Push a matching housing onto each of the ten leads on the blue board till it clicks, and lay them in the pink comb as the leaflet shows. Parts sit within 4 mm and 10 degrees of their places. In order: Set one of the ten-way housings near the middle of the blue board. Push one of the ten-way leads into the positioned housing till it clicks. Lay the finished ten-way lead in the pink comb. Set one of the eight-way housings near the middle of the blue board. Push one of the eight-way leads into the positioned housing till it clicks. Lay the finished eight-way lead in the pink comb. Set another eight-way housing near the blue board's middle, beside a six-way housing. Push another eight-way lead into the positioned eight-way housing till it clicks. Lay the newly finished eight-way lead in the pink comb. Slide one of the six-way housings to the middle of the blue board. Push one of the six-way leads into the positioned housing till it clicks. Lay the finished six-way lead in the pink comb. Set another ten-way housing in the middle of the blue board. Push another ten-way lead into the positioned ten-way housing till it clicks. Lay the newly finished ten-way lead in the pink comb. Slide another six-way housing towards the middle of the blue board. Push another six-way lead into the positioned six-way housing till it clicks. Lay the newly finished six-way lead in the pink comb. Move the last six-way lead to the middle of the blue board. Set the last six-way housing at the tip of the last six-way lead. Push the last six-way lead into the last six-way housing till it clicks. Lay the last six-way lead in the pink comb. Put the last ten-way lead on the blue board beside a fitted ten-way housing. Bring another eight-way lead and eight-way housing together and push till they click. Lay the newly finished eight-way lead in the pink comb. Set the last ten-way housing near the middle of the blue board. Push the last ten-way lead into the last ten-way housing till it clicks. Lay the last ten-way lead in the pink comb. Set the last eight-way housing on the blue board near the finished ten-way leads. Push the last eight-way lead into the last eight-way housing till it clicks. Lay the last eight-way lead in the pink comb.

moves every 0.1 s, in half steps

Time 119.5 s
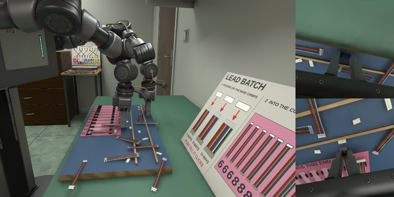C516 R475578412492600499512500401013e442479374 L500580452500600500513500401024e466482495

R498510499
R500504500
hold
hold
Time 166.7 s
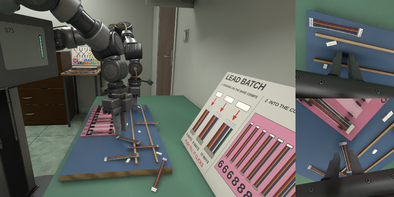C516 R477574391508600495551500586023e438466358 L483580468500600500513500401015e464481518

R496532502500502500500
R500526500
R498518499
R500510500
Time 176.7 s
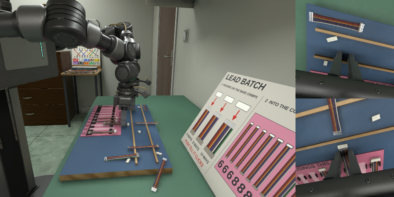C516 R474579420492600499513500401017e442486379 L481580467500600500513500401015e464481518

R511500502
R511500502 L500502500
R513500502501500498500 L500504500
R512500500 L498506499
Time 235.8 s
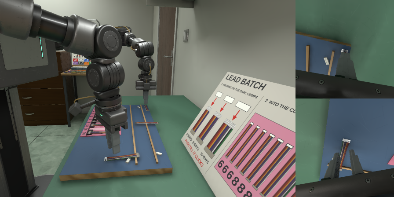C516 R475573362507600503450500587023e427483323 L497577486501600497599500514000e461484532

R486504496501590498500e493506488
R489506498503564499500e498494499
R494504498502534501500
R498502499500514500500
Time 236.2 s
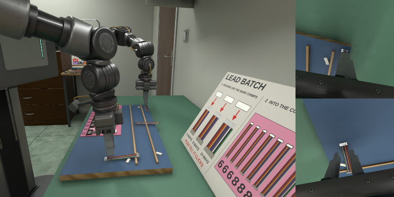C516 R473574361508600501486500599023e426483322 L497577486501600497599500514000e461484532

hold
R500500500
hold
R497506501
R497518501
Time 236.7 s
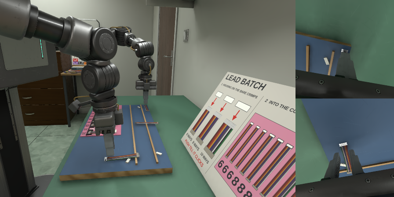C516 R473574361508600501487500599023e427483322 L497577486501600497599500514000e461484532

R497528501
R500530500500498500500
R500524500
R500514500
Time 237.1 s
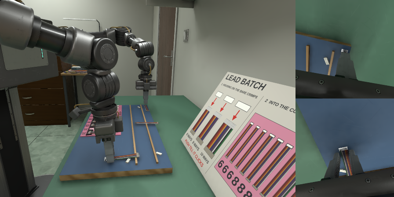C516 R473580361508600501486500599023e427487322 L498577486501600497599500514000e461484532

R500506500
hold
R498502499500500500477
hold
hold
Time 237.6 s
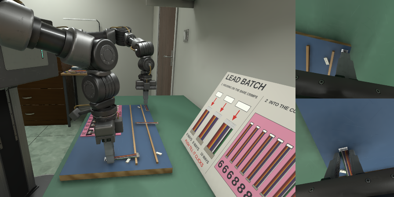C516 R473580361508600501486500599023e427487322 L497577486501600497599500514000e461484532

hold
hold
hold
R500494500
R500482500
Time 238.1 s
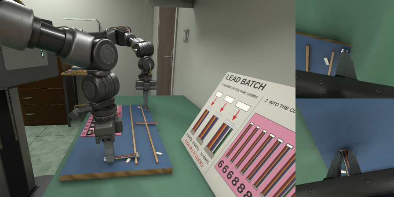C516 R473580361508600501486500599017e427487322 L497577486501600497599500514000e461484532

R499472504500490500500
R499468509500472500500
R500472519499444502500e504468512
R500478529499414502500
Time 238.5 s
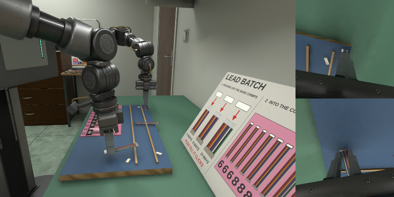C516 R473574364507600502462500592017e427483322 L497577486501600497599500514000e461484532

R499486538498394503500
R498494539498386503500
R498498539498382503500e519474541
R498500537499382502500
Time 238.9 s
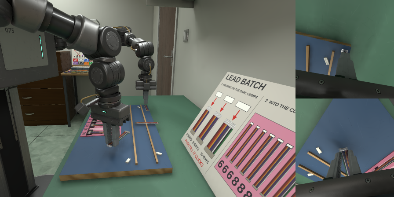C516 R473573370502600505412500548017e430478329 L497577486501600497599500514000e461484532

R498498539497382501500
R498500539498384499500
R498500539497382498500e517474551
R498500539497382498500e514468552
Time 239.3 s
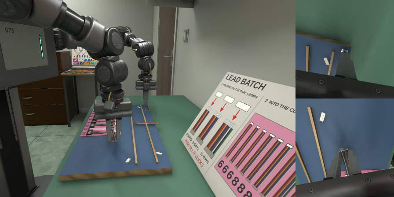C516 R472573379499600503408500460017e434474338 L498577486501600497599500514000e461484532

R498498539497382498500e514474552
R498498539498382499500e512490541
R498500537499384497500e510496535
R498502537499384497500e509494534
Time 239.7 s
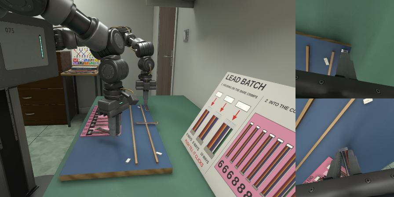C516 R472573386499600501464500407017e436470347 L497577486501600497599500514000e461484532

R500500533499398497500e507498526
R500500526499422497500
R499498516501452498500
R498500506501478498500
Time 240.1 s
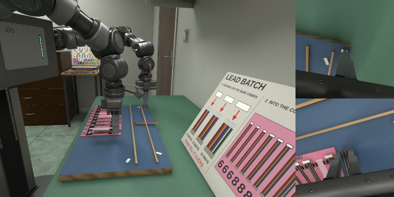C516 R472573391500600500512500401017e437470352 L497577486501600497599500514000e461484532

R499500502500494500500
hold
hold
R500516500501500503500 L501488491504500501519
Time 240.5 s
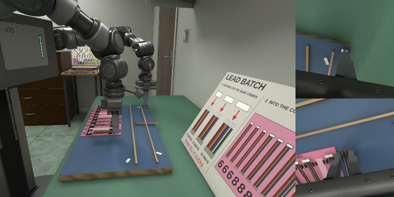C516 R472573391500600500513500401017e437469352 L497577486501600497599500515000e461484532

R500530500499500504500 L499476483506500502500
R498536499499500504500 L499478483506500502500
R499528497
R500518500
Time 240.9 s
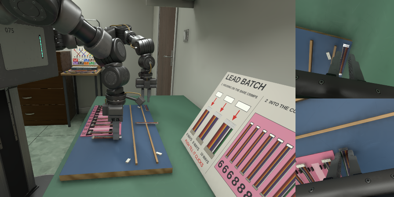C516 R472579391497600500513500401017e439474353 L497574484500600500599500515019e462482528

R499510502
R500504500
hold
hold
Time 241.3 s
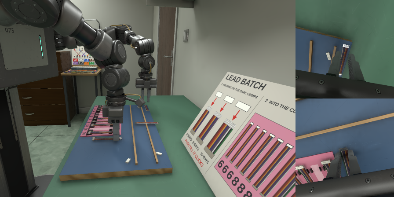C516 R472580391498600500513500401017e439475353 L497574484500600500599500515019e462482528

hold
R499500502
hold
R500500500500500500515 L500502500
R500500500500500500506 L500512500
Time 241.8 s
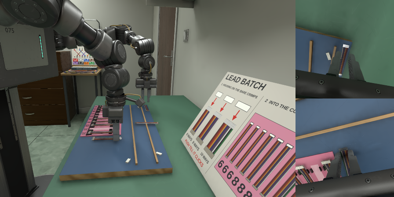C516 R472580391498600500513500401020e439475353 L497574484500600500599500515019e462482528

L499524502500498500500
L497530501
R500498500 L500528500
R500488500 L500520500
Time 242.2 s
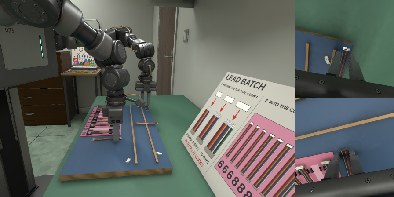C516 R472580391498600500513500401023e439475353 L497579484500600500599500515019e463485528

R501476496500496500488 L500512500
R506470480500482500500e492482483
R514470457500462500500e489486469 L500500500500500500481
R531476420501430498500e484480459
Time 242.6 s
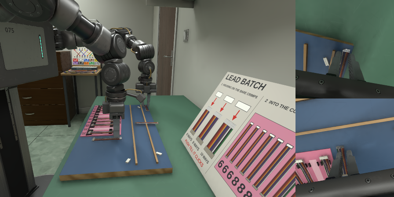C516 R473575387498600499525500403011e437472350 L497580484500600500599500515019e463486527

R541482393501406498500e481482452
R544492378501394498500e481490449
R541500381501396498500e485504454
R534504403501414498500e487512461
